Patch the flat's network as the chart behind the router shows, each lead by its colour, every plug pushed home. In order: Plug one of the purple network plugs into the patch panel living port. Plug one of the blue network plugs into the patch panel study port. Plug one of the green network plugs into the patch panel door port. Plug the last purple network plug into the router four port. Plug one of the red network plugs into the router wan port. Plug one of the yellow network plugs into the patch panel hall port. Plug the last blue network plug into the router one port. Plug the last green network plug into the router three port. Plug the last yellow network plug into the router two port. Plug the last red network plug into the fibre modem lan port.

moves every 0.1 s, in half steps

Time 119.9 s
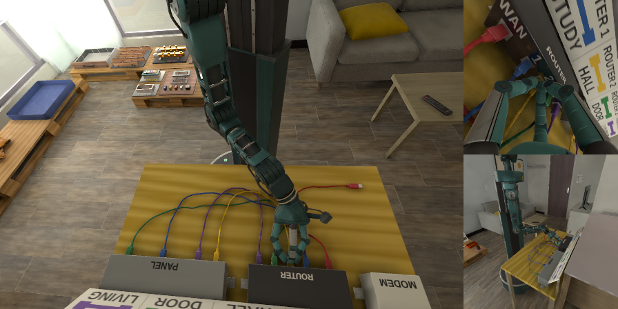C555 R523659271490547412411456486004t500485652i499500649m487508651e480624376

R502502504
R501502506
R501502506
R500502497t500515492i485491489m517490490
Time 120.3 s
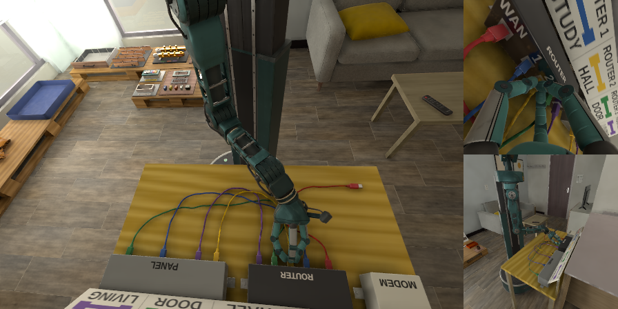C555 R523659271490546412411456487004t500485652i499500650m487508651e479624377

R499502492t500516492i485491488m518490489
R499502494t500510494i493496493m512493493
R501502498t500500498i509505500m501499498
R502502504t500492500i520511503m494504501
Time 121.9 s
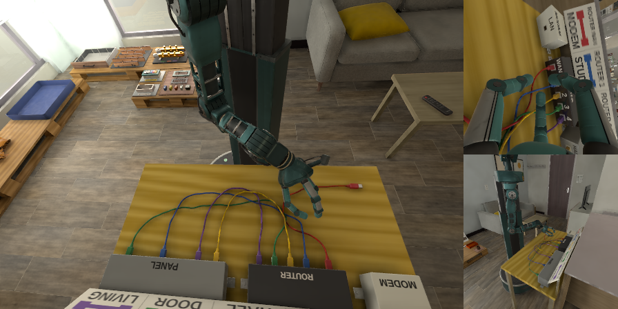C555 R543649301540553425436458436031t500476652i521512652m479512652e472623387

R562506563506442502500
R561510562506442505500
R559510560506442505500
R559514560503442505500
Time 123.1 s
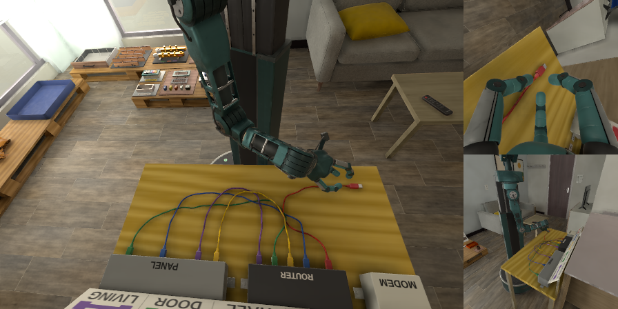C555 R572657328578562487516461410031t500476652i521512652m479512652e486623369

hold
hold
hold
R522504495500498500500
R543510491500496500500
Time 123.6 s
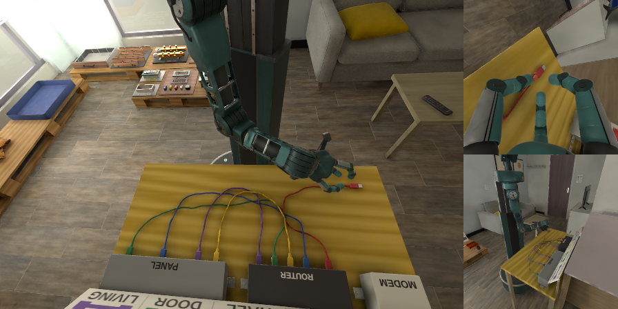C555 R575658327578561488517460410031t500476652i521512652m479512652e487623368

R553518489500492500500
R549526490502492501500
R533530494500494500500
R517530498t500503500i498499500m502499500
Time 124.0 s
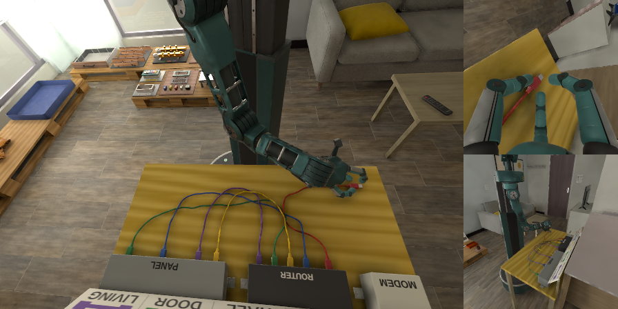C555 R583663325578562492521461410031t500476652i521512652m479512652e495621361

R504522501t500505500i496498500m504498500
hold
R498504499t500505500i496498500m504498500
Rt500505500i496498500m504498500
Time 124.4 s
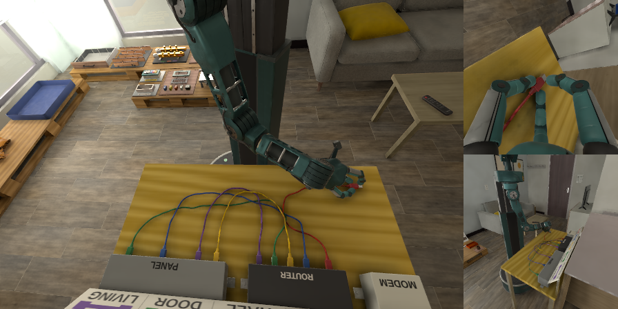C555 R583666325578561492521461411021t500482652i517510652m484509652e495621361

R500504500t500505500i496498500m504498500
Rt500505500i496497500m504498500
Rt500499500i496497500m499500500
Ri495497500
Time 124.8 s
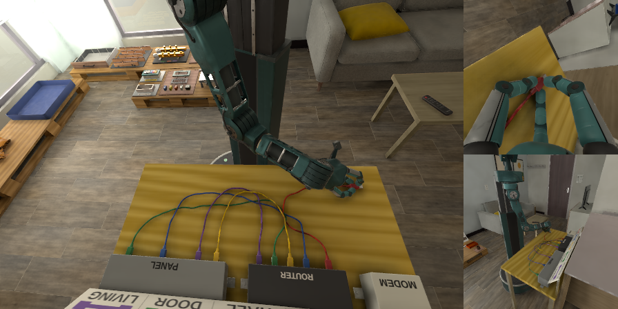C555 R583666325579561491521460411015t500484653i512507653m485509653e495621361

Ri495497500
Ri495497500
Ri495497500
hold
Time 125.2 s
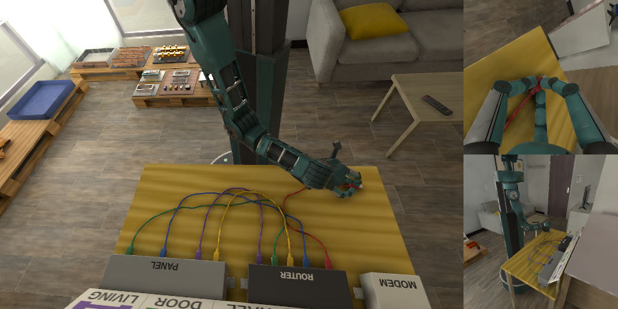C555 R584666325579561491521460411011t500484652i507504653m484509652e495621361

Rt500505498i495497496m506497497
Rt500509496i490494492m511493494
Rt500512494i488493490m515491491
Rt500507497i494496496m510494496
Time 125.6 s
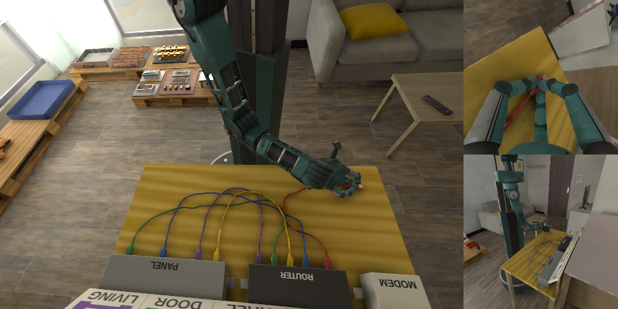C555 R584666325579561491521460411006t500486652i503502650m486508651e495621361

Rt500508496i494496496m511494495
R500502500502500501500t500510496i493496496m512493494
R500502500t500511495i491495495m514492492
R498498499500502500500
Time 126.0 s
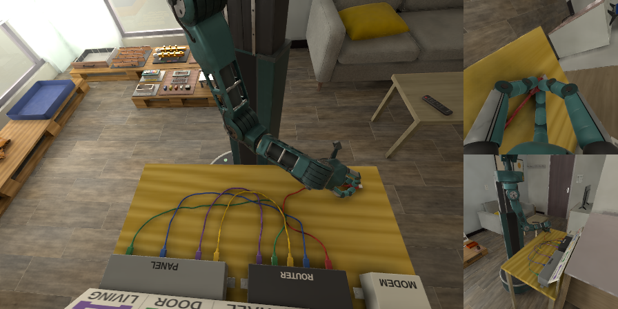C555 R583666325578561492521461410006t500486652i503502650m486508652e495620361

R499472494500508500500
R500442484500518500500i492495495
R501430470500534497500t500507496i498499499m510494495
R501440460498550496500
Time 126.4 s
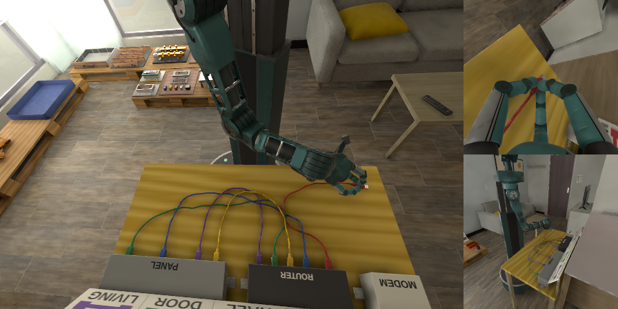C555 R583655320576561478504461408006t500485652i502501650m486508652e494621363

R500456452498558496500t500508496i498499498m510493494
R503466446497562495500m510493494
R502478443497562495500m510493494
R504486441497560495500m510493494
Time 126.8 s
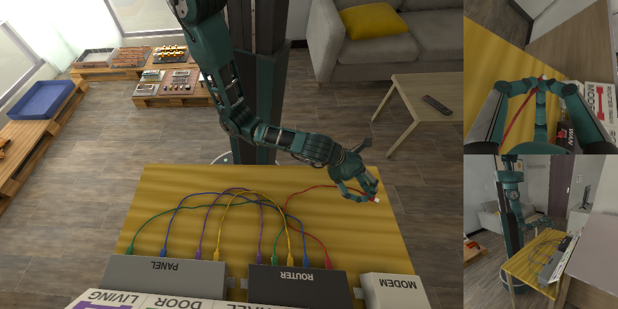C555 R583649308561558446464459416006t500485652i503502650m486508652e492622366

R504492441498560496500t500510495i496498498m512492493
R506498441497562497500t500511494i495497497m513491492
R506504441496562499500t500512494i494496497m514491492
R506508438494560498500m514490492
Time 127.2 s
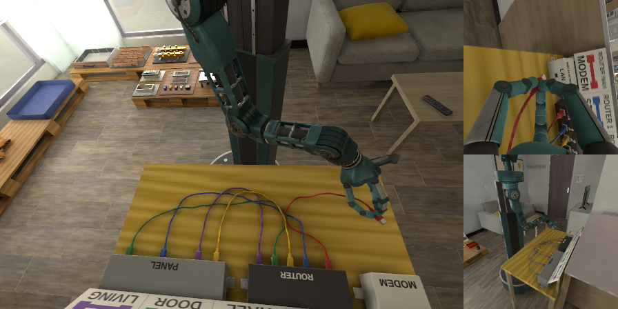C555 R583648295532555423431458441005t500486652i502501650m486508652e497621365

R506514435496560499500i495497497m514490491
R505520433496560499500m514490491
R507528431496556499500m514490491
R505534433496546499500m514490491
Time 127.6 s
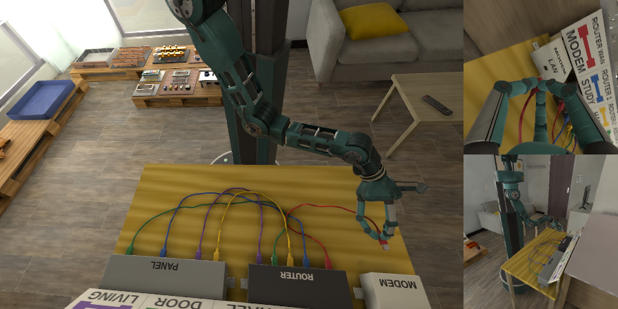C555 R584653280499552415413458475005t500486652i502501650m486508652e510616359

R502538437497526500500m514490491
R496536448500510500500i496497497m514490491
R494524469m514490491
Rm514490491
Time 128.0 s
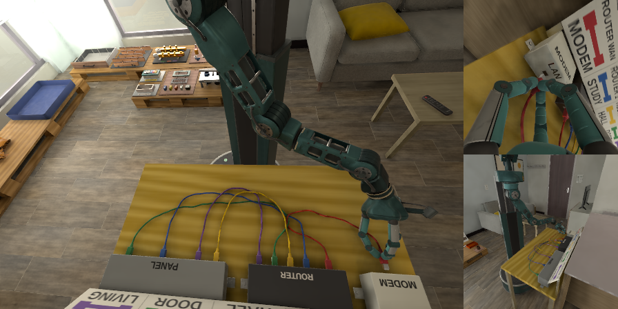C555 R583659271492552415411458482005t500486652i502501650m486508651e517611353

R500502500t500508496i499499500m509492494
R500500500m509492494
Rm509492494
R499500492502500501500i499499499m510491494
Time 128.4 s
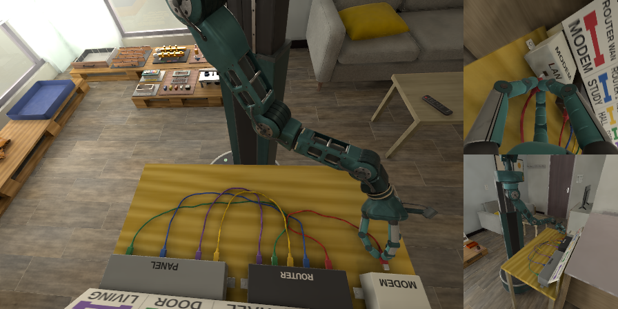C555 R583659271492552415411458482006t500486652i503502650m486508652e517610353

R498502486m510491494
R497504485502500501500m510491494
R496504489m510491494
R498502490m510491494
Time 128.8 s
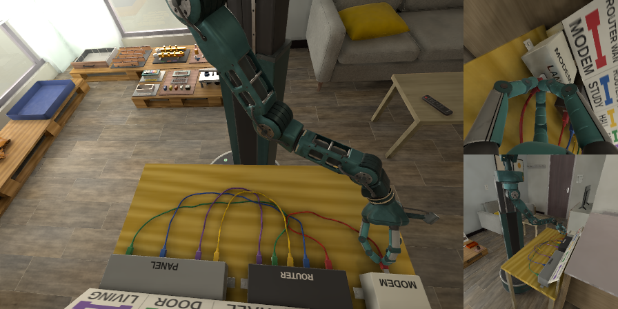C555 R582660268492553415412457482006t500486652i503502650m486508652e518609351

R498502490m510491494
R498502490m510491494
R499500492t500509496m510491494
Rm510491494
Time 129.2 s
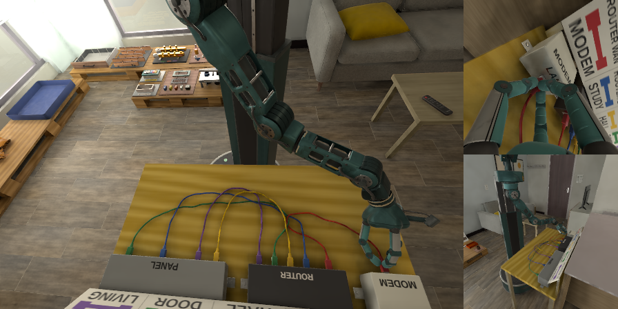C555 R582660267492553415412457482006t500486652i503502650m486508652e518609350

R501500496m510491494
Rt499510495m511490493
R500498497t499511495i498498499m512489492
Rt499512494i496498498m514488491
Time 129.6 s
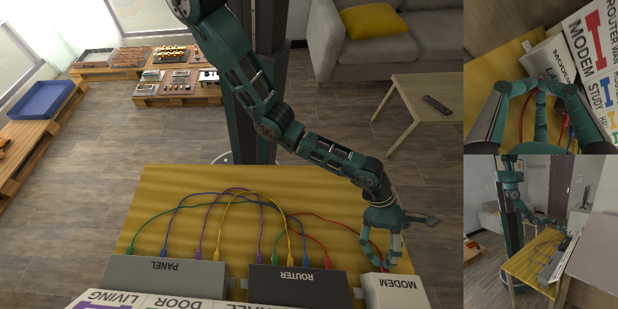C555 R582659267492553415412457482006t500486652i503502650m486508651e518608350

R500500497m514488490
Rt499514492i493496496m516486488
R499500492t499517491i490494494m519485486
R500500487t499517490i490494493m520485486
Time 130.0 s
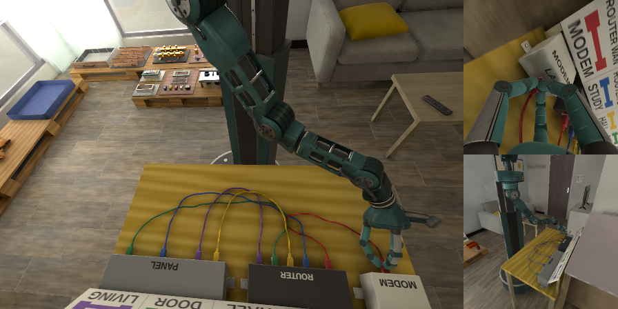C555 R582659266492553415412457482005t500486651i502501650m486508651e519608349

R498502486t499517490m520485485
R498502483t499517490m520484486
R498502483t499517490i491494494m520484485
R498502483m520484486
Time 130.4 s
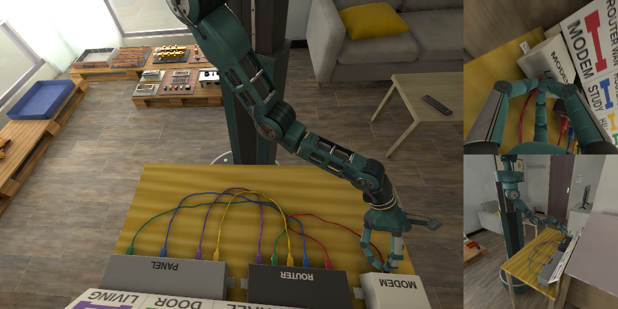C555 R582659265492553415412457481004t500486651i502501649m486508651e519607348

Ri492495495m520484486
Rt499517490m520484485
Rt499517490m520484485
Rt499517490m520484485
Rt499517491m520484486
R499502494t499517491m520484486
R500502503t499517490i493496496m520484485
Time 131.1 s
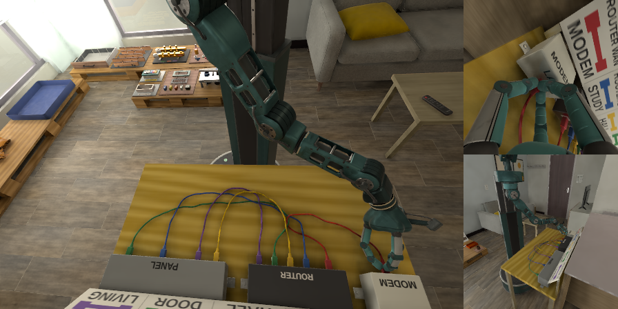C555 R582659265492553415412457481005t500486651i502501649m486508651e519608348

R501502506t499518490m520484485
Rt499518490m520484485
R498500496t499516491i494496496m518485487
R499500489t499510495i497498499m511490493
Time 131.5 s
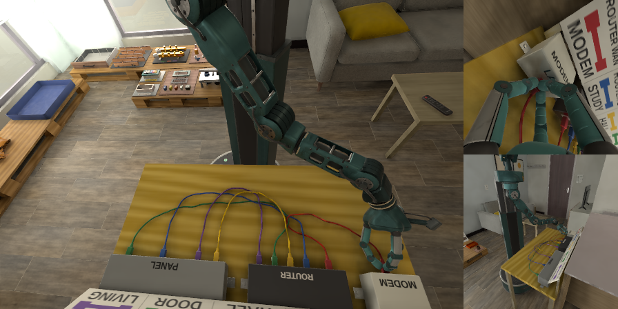C555 R582659265492553415412457482005t500486651i502501650m486508651e519608349

R501500493t500504499i499499500m504496498
R501500498t500499500i501500500m499500500
R500500503i502501500
R501500508t500498499m499500499
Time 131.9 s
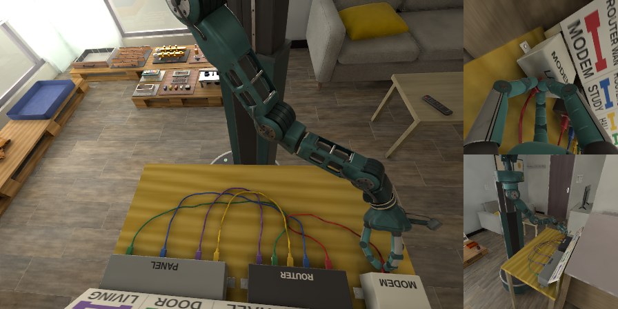C555 R582659265492553415412457482008t500484652i503502650m485509652e519608349

R502494517t500498499i503502500m499501499
R501486527t500494500i507504501m495503500
R502468545t500492501i514508502m493504501
R504454562t500495501i514508502m495503501
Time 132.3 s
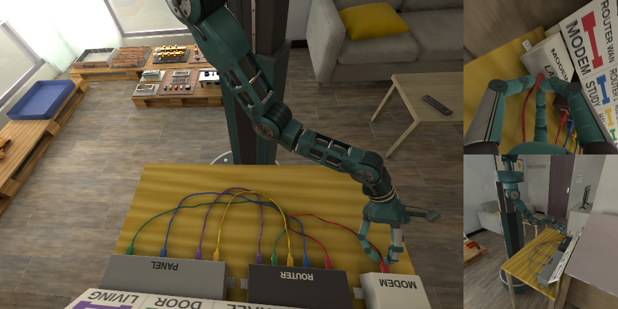C555 R583656271492553415412457481020t500479651i510506651m481511651e517610352

R507444580t500498501m498501501
R507444587i506503501m501499501
R506454579
R504466562
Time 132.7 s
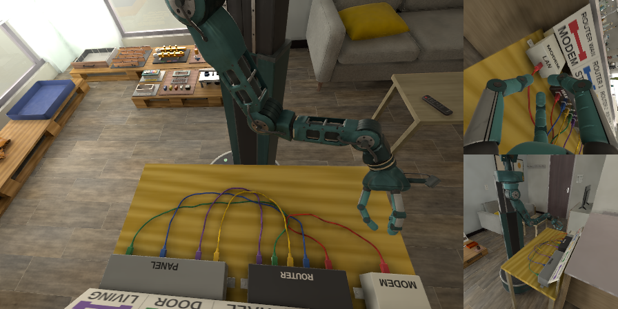C555 R584645288493553415412457481030t500476652i520511652m479512653e514615361

R502482535
hold
hold
hold
